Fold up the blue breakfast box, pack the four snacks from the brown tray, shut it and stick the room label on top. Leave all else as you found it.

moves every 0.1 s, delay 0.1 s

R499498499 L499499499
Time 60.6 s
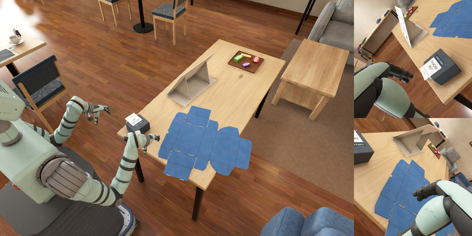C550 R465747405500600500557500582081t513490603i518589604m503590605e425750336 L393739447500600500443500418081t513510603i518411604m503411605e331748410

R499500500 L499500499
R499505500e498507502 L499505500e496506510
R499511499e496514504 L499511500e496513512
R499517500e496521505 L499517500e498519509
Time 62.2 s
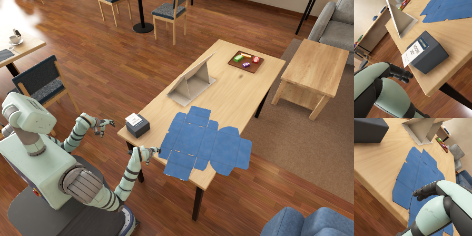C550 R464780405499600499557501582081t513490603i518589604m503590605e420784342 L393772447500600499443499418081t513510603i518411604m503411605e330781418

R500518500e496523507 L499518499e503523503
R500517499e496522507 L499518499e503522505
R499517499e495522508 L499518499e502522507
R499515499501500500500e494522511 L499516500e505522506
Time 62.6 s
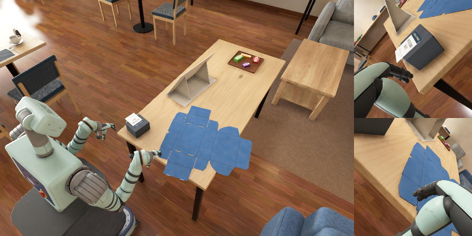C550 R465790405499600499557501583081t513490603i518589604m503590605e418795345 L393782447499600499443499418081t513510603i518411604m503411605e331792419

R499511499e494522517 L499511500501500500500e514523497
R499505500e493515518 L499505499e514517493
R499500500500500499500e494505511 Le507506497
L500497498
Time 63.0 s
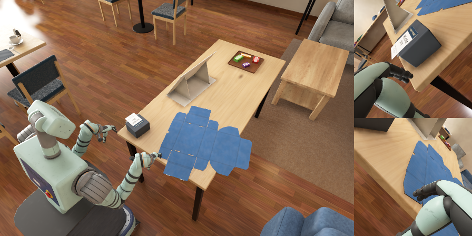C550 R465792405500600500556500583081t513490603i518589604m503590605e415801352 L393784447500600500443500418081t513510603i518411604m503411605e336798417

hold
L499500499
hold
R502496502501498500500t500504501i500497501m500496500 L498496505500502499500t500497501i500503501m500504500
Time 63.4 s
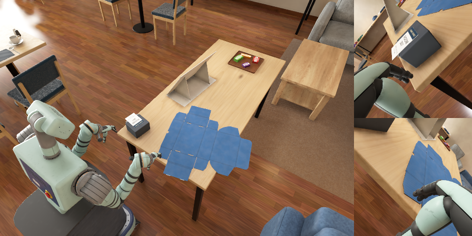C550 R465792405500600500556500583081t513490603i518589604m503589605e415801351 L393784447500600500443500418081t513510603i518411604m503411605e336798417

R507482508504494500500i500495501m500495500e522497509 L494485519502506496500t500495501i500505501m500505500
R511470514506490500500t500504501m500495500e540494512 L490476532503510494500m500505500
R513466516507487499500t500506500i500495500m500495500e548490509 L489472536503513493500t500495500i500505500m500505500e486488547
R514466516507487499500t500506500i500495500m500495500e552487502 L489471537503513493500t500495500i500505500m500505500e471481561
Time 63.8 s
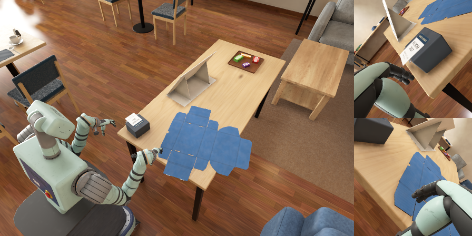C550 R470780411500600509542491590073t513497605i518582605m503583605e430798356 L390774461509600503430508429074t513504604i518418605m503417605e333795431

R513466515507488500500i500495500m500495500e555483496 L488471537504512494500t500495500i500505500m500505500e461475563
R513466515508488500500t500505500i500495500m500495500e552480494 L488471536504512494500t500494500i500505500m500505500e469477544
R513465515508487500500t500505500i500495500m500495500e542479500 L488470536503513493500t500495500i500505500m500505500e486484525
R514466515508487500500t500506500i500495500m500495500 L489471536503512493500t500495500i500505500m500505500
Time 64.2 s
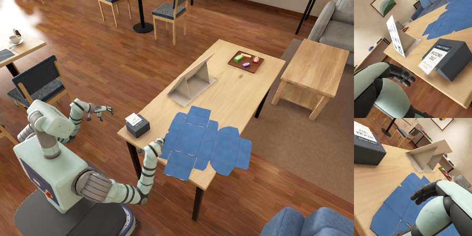C550 R476765419498598519523482595061t513503604i518575605m503577605e453789354 L385761478519598505419519444061t513497604i518425605m503423605e321785452

R514466515508488500500t500505500i500495500m500495500 L489472536503512493500t500495500i500505500m500505500
R514466516508488500500t500505500i500495500m500495500e518480521 L489472537503512493500t500495500i500505500m500505500
R513466516508487499500t500505500i500495500m500495500e514479524 L489472537504512493500t500495500i500505500m500505500
R513466515508488499500t500505500i500495500m500495500e513478523 L489472536504512493500t500495500i500505500m500505500
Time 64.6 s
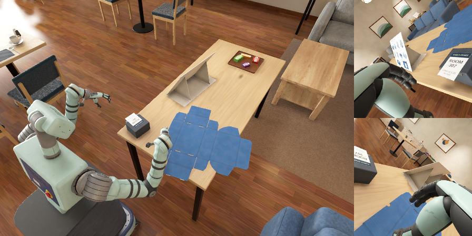C550 R483750427493595530504471595049t513508604i518569605m503571605e463779362 L381749495531595504413530462049t513492604i518431605m503429605e322778460

R513466515508488499500t500505500i500495500m500495500e513476522 L489472536504512493500t500495500i500505500m500505500
R511471513507489499500t500504500i500495500m500495500e510478520 L490476531503510494500t500495500i500505500m500505500
R506483507t500504500i500495500m500495500 L494486517502506497500t500496500i500505500m500505500
R501495501501499500500t500504500i500495500m500495500 Lt500496500i500505500m500505500
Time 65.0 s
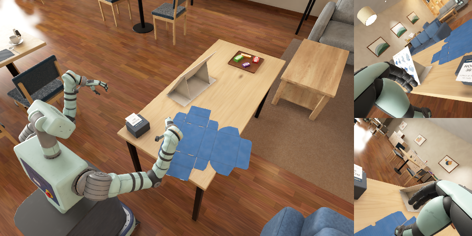C550 R487741432490593535492464593039t513513604i518564605m503565605e468770369 L379741506538593502411537474039t513487604i518436605m504435605e323770467

Rt500504500i500495500m500495500 Lt500496500i500505500m500505500
R500499498t500504500i500495500m500495500 Lt500496500i500505500m500505500
Rt500504500i500495500m500495500 Lt500496500i500505500m500505500
Rt500504500i500495500m500495500 Lt500496500i500505500m500505500
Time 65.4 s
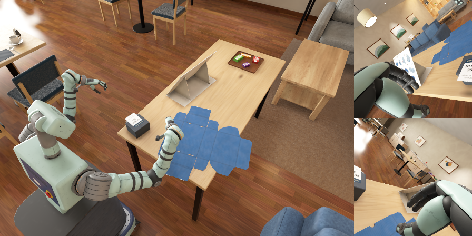C550 R487740432490593536493464593027t513518604i518557605m504558605e468770369 L378741506537593503411537474027t513482604i518443605m504442605e323770467

Rt500504500i500495500m500495500 Lt500496500i500505500m500505500
R499498499t500504500i500494500m500495500 Lt500496500i500505500m500505500
Rt500505500i500494500m500495500 Lt500495500i500506500m500505500
Rt500505500i500494500m500495500 Lt500495500i500506500m500505500
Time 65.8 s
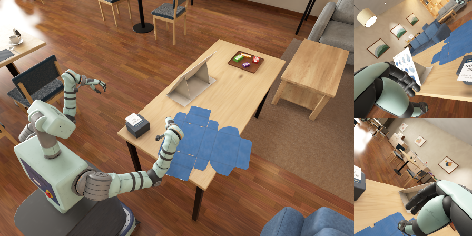C550 R487740432490593536493464593016t513523605i518550606m504552605e468770369 L378741506537593503411537474016t513477605i518449606m504448605e323770467

Rt500505500i500494500m500495500 Lt500495500i500506500m500505500
Rt500505500i500494500m500495500 Lt500495500i500506500m500505500
Rt500505500i500494500m500495500 Lt499495500i500506500m500505500
Rt500505500m500495500 Lt499495500m500505500
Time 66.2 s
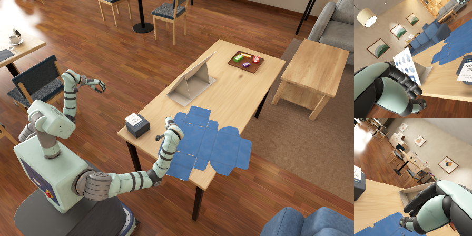C550 R487740432490593536493464593005t513528605i518545606m504547606e468770369 L378741506537593503411537474005t513472605i518455606m504453606e323770467

Rt500505500m500495500 Lt500495500i500503499m500505500
Rt500505500 Lt500495500 B502497497
Rt499505500 Lt500495500 B505489489
Rt500503499i500498499 Lt500498499i500501499m500501499 B510480480
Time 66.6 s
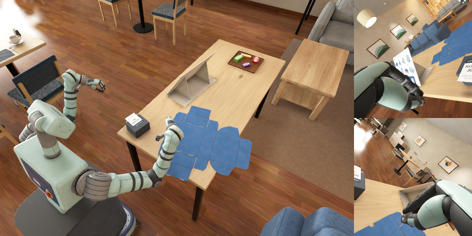C550 R490740428491593536495464593000t513533605i518543606m504542606e471770367 L384741505538592502410537476000t512467605i518457605m504458606e327770467

Rt501510496i499493497m500496498 Lt501490496i499507497m500504498 B515471471
Rt502517493i499487495m500494497 Lt502481491i498514494m500507496 B518462462
Rt501509497i499494498m500497499 L503498498t502482492i499513495m500506497 B521455455
Rt501502499i499497499m501500500 Lt502492497i499506498m500502499 B524449449
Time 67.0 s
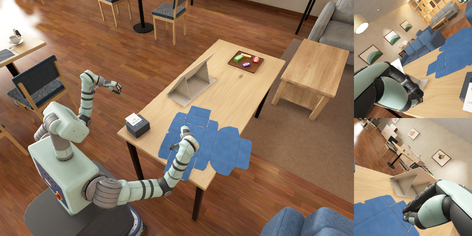C550 R515741411494593536505464593000t512536604i519541605m503540605e489770351 L418741498538593498408537486000t512463603i518460605m503461604e358770466

Ri499498499m500501500 Lt501500500i499501500m501499501 B526444445
Rt501502499 B526441442
Lt501499499 B527441441
Rm500499500 Li500502499 B527442442
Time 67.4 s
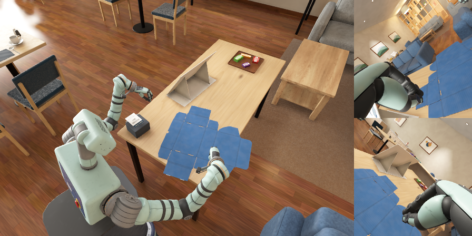C550 R551741375501593537521464591000t512533604i518540605m503541605e514770321 L470741478537593492407537502000t512465604i518458605m504459605e405770458

B525444445
Rt501504499 B524448449
B522454454
Rt500504499i501500500 B518462461
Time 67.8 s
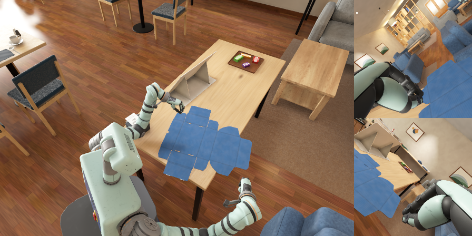C550 R579741334507593537536463586000t512533604i518540605m503540605e532770290 L517741450534593486409537518000t512465603i518458605m504459605e446770443

B514470470
Ri500501500 B510479479
Rt501503499i500501500 B506488488
hold
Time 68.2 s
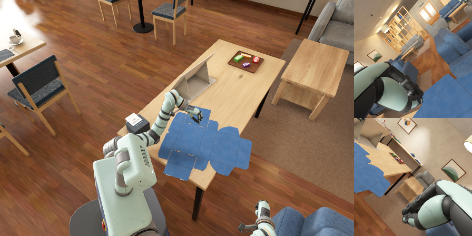C550 R586741320509593536541463584000t512533604i518540605m503540605e538770276 L531741439534593484410537523000t512465603i518458605m504459605e462770435

hold
hold
hold
hold
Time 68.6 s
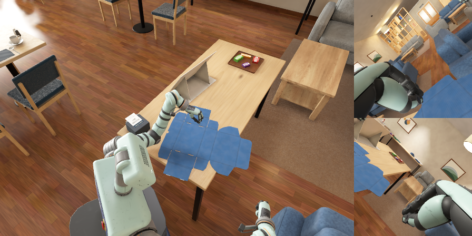C550 R585740321509593536541464584000t512533604i518540605m503540605e538770277 L530741440534593484410537523000t512465603i518458605m504459605e463770434

R500499498
hold
hold
R488504517500498500500m500501500 L501505508500497500500
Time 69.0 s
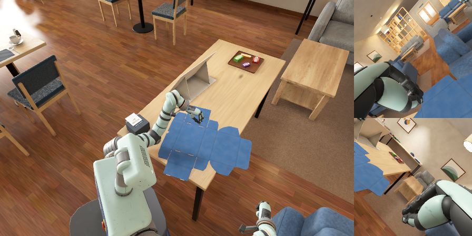C550 R585740321509593536541464584000t512533604i518540605m503540605e538770276 L530741440534593484410537523000t512465603i518458605m504459605e463770434

R479511535500496499500t500493501i501511503m500510503e488513526 L505512515501493500500t500508502i501492502m499490502
R476512541500496499500t500473502i502532504m499531504e485515533 L506515518501492500500t500526503i501471503m499469504
R476512541500496499500t500459499i502544500m500540501e484513532 L506515518501492500500t500541501i501456500m500460502
R476512540500495499500t501465498i500534498m500536498 L505514517501492500500t501535499i499465498m501464498
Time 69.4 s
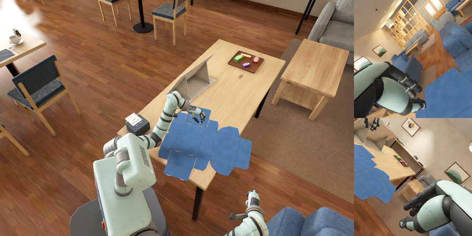C550 R576746338508593536536463586044t512511607i520567609m503567609e532776288 L533748448535593488408537514043t512488607i519432609m503433609e464773430

R476512539500495499500t501478496i498523495e486510516 L505513516502492500500t501524496i499478495
R476512539501496500500m501511498e491508503 L506513516502492500500t501510497i499492497m500489497
R476512539501496500500t500496499e494506498 L506513516501492499500
R477512539500495499500i500502499m500502499e496503501 L506514517501492499500
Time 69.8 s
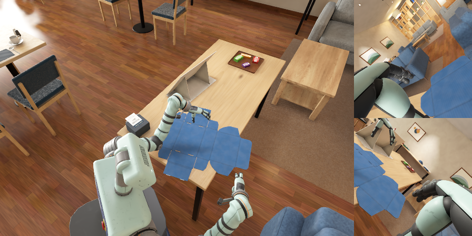C550 R566752356507593536530463588081t513489603i518589604m504589606e527780292 L536754455536593493407537503081t513510603i518411604m503411605e466776426

R477513540500495499500t500500501i500501500e496503505 L506514517502492500500t500501500
R477513540501496500500e497502505 L506514517502492500500
R476513540501496500500e499499505 L506514517502492500500
R476513539501495499500e500497507 L506514517501492500500
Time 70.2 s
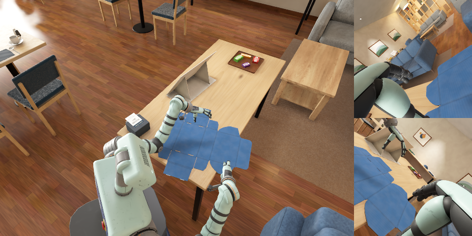C550 R556759375505593536523464590081t513489603i518589604m503589605e526780294 L540762464537593499407537493081t513511603i518411604m503410605e466777424

R477512538501495499500e502495508 L505514516501492500500
R477512539501496499500e505492510 L506514516502492500500
R477513540501496500500e509488509 L506513517502492500500
R477513540501495500500e508487513 L506513517501491499500
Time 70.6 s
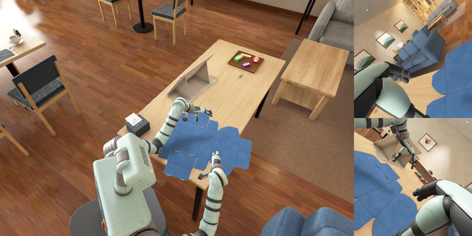C550 R545765393504593537516463591081t513489603i518589604m503589605e529776298 L543769472536593505408536482081t513511603i518411604m503410605e466778423

R477512539501495499500e508484516 L506513516501492499500
R477512539501496499500e510480517 L506514516502492500500
R477512539500496500500e510476519 L506513517502492500500
R477513539500496500500e508473523 L506513516501492500500
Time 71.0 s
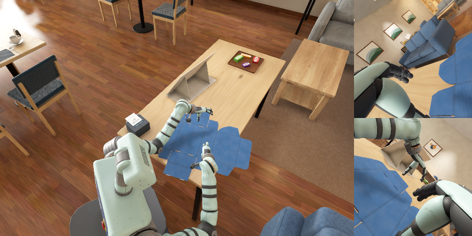C550 R534772414502593537509463593081t513489603i518589604m503589605e532768306 L546777481535593511412537470081t513511603i518411604m503410605e466778423

R478512539501496499500e504473526 L506514515501492499500
R479512538501496499500e494481530 L504514509
R479512537501496500500 L501513502
R483515530501497500500 L499513499
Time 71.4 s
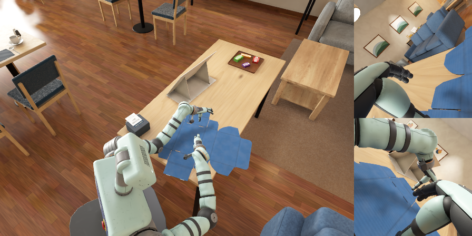C550 R525778430501593537503463593081t513489603i518589604m503589605e530759320 L548783485535593513414538466081t513511603i518411604m503410605e466778423

R488520519501498500500 L499513498
R494524509501499500500 L500513498
R499525501 L500512498
R501515498 L499507498
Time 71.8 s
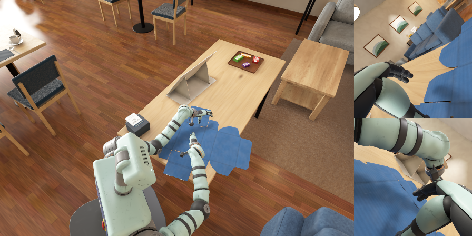C550 R522789436500593537501463593081t513489603i518589604m503589605e524762324 L548790485535593514414538466081t513511603i518411604m503410605e464780422

hold
hold
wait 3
L500497498
R500498497 L500495497
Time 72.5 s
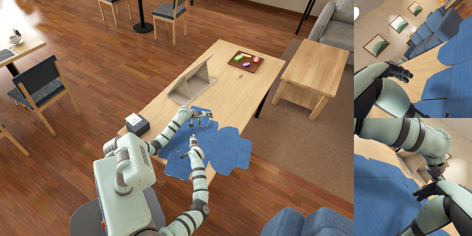C550 R522790435500593538501462593081t513489603i518589604m503589605e524762324 L548790485535593514414538466081t513511603i518411604m503410605e464780422

hold
hold
L499499499
R499503499 L499503499
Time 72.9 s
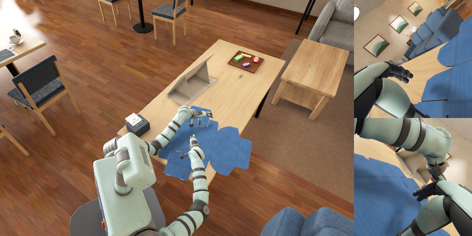C550 R523790435500593538501462593081t513489603i518589604m503589605e524762324 L548790484535593514414538466081t513511603i518411604m503410605e464780422

R500508499 L500507499500499501500
R500510499 L500510499
R500509499 L500509499
L500505499
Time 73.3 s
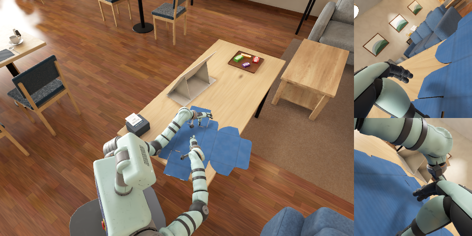C550 R523794435500593538501462593081t513489603i518589604m503589605e523764324 L548794485534593514414537465081t513511603i518411604m503410605e463781421

R499500499
hold
hold
R499499497 L500499501
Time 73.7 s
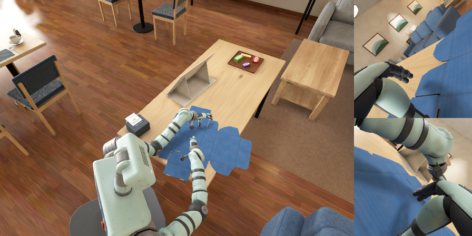C550 R523795435500593537501463593081t512489603i518589604m503589605e523763324 L548795484534593514414537465081t512511603i518411604m503410605e463781422

R499498494t501500500 L501498503
R499498493 L500498503501499499500
R499498492 L498497501
R500497490 L495498497t499498500
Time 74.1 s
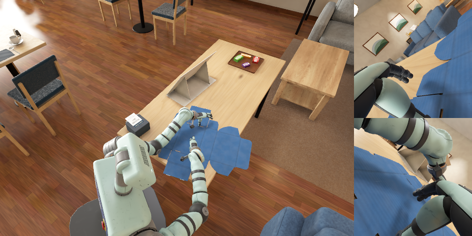C550 R522795433500593537501463593081t512493604i518589604m503589605e524765322 L548795486534593514414537465081t514512603i518411604m503410605e463780422

R502498489t501496498 L492498493
R503498489500501500500t501497499 L491498492500501500500
R503498489 L491498491t500502500
R503498486 L490498488500502500500t500502500e496507491
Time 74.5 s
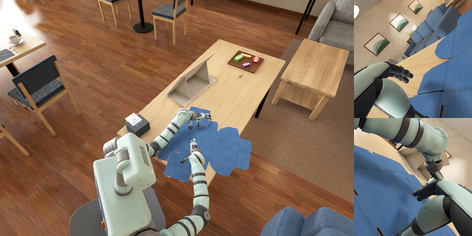C550 R524795429501593537502463593081t513489603i518589604m503589605e526767317 L545794484534593514414537465081t513509603i518411604m503410605e461783420

R502498483t499500500 L489498484500503500500
R502499481 L488498482500503500500
R502499481500501500500 L488498481500503500500
R503498482 L488498481500503500500
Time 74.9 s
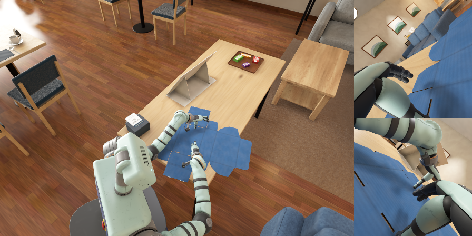C550 R525795421501593537502463593081t513489603i518589604m503589605e528770310 L539794476535593513413537469081t512511603i518411604m503410605e457788415

R504498482 L489499481500504500500e486509495
R504499482500501500500 L489499481500504500500e482508500
R505499483 L488498481500504500500e483507498
R506498483500501500500 L488498480499505500500
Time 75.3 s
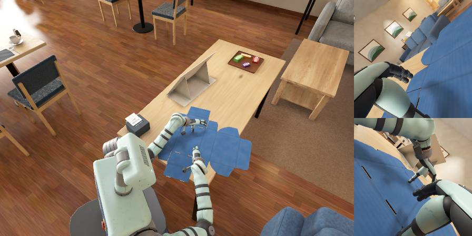C550 R527795415502593537504462593081t512489603i518589604m503589605e530773303 L535795469536593512411538473081t512511603i518411604m503410605e449792413

R506499483 L489498480499505500500
R507499484500501500500 L489499481500504500500e485506498
R509499485500502500500 L489499481500504500500e480505503
R510498487500502500500 L489498480499505500500
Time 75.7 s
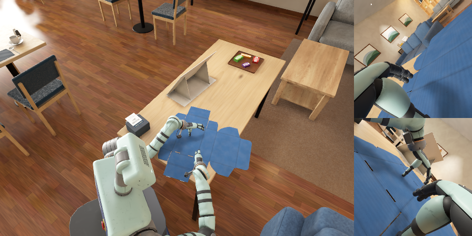C550 R530795408502593538505462592081t512489603i518589604m503589605e531774296 L530795460536593509410537479081t512511603i518411604m503410605e442795411

R511498488500502500500 L489498480499506500500
R512499489500503500500 L490499480500506500500
R513499490500503500500 L490499480500506500500
R514498491500503500500 L490498480500506500500
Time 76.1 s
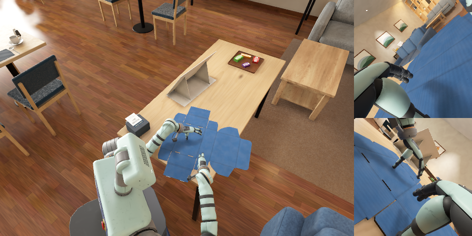C550 R535795403504593537509462592081t512489603i518589604m503589605e533774292 L525795452537593506408537487081t512511603i518411604m503410605e436797409

R515498493500503500500 L490498480499506500500
R515499495500503500500 L490499480499506500500
R516499497500503500500 L490499480500506500500
R515498498500503500500 L490498480500506500500
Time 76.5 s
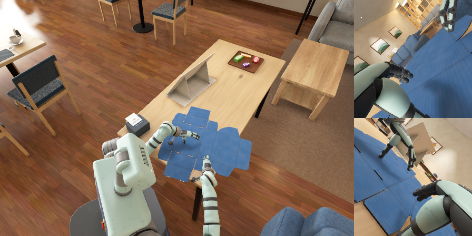C550 R543795400505593537514463592081t512489603i518589604m503589605e534773290 L520795442537593502407537496081t512511603i518411604m503410605e430799407

R514498499500503500500 L490498480499507500500e491502494
R513498500500503500500 L490499480499507500500e492502495
R512498501 L489499480500507500500e490502496
R510499502500502499500 L489499481500507500500e490501497
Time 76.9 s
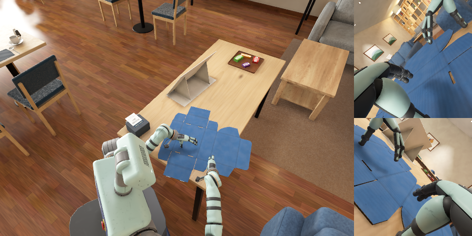C550 R550795400507593537517463591081t512489603i518589604m503589605e536771290 L516795433537593498407537505081t512511603i518411604m503410605e425800404

R508498503 L490498481500507500500e490500498
R506498503500501500500 L490498480500508500500e490500499
R504498502 L490499481499508500500e491500498
R503498502500501500500 L490499483499507500500
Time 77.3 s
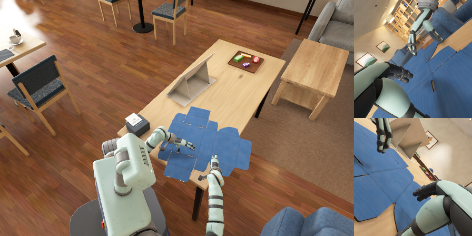C550 R553795402507593536519463591081t512489603i518589604m503589605e536770292 L512794426537593495408538515081t512511603i518411604m503410605e420800403

R502498501 L491498484500506500500
R501499501 L493499487500505500500
L494499489500505500500
R500498500 L495498490500504500500
